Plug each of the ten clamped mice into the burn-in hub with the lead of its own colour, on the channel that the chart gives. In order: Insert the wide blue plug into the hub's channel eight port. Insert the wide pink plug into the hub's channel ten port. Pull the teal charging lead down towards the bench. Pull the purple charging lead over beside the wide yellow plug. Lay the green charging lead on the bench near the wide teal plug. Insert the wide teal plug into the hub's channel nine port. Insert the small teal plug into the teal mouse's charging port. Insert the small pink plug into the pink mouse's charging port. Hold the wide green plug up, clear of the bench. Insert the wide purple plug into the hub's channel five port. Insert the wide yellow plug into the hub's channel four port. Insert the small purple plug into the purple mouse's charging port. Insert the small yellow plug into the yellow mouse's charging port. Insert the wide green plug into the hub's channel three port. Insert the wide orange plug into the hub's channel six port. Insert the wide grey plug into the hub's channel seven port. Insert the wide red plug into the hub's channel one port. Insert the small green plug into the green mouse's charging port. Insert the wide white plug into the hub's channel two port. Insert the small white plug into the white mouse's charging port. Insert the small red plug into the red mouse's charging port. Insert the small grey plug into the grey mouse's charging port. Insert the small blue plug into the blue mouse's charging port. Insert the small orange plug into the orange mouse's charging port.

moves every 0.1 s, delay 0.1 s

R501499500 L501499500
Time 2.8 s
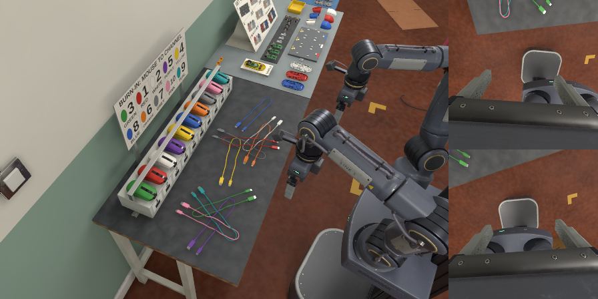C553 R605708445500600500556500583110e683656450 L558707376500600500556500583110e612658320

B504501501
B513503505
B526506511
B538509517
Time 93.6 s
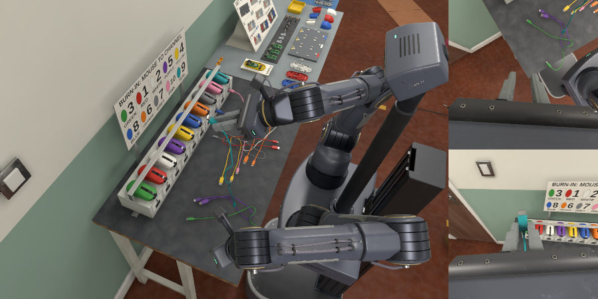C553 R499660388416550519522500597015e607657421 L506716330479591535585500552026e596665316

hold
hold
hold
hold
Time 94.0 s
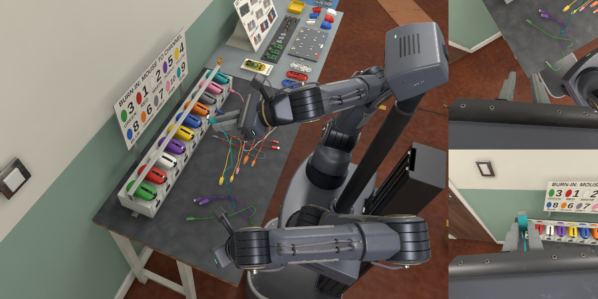C553 R499660388416550519522500597015e607657421 L506716330479591535585500552026e596665316

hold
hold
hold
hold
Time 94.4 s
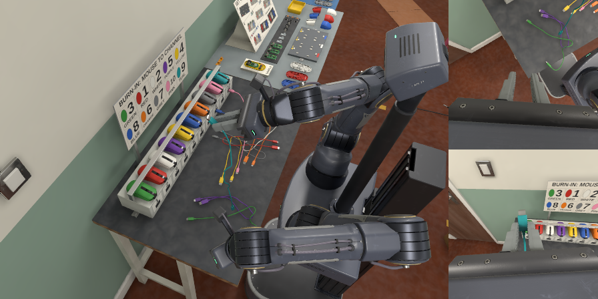C553 R499660388416550519522500597015e607657421 L506716330479591535585500552026e596665316

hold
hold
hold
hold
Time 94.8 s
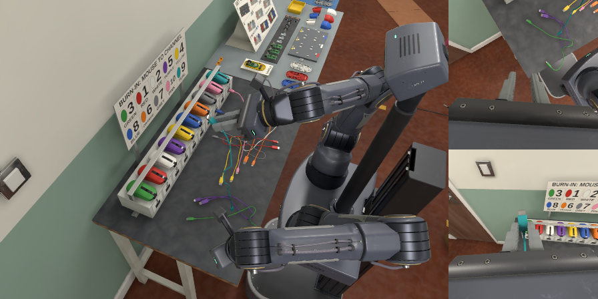C553 R499660388416550519522500597015e607657421 L506716330479591535585500552026e596665316

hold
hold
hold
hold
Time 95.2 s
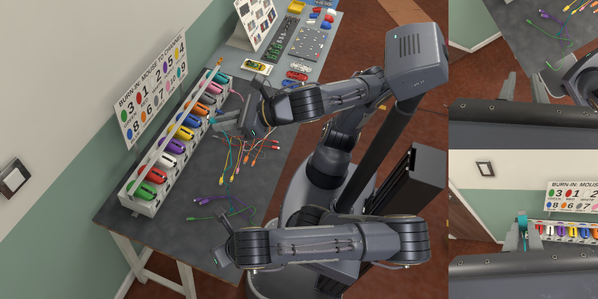C553 R499660388416550519522500597015e607657421 L506716330479591535585500552026e596665316

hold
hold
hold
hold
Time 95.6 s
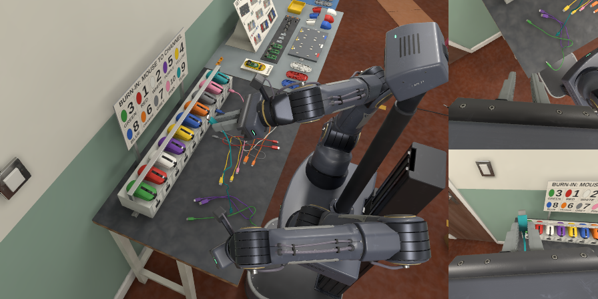C553 R499660388416550519522500597015e607657421 L506716330479591535585500552026e596665316

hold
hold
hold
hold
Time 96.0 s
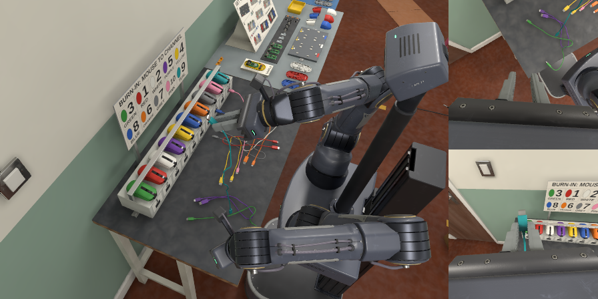C553 R499660388416550519522500597015e607657421 L506716330479591535585500552026e596665316

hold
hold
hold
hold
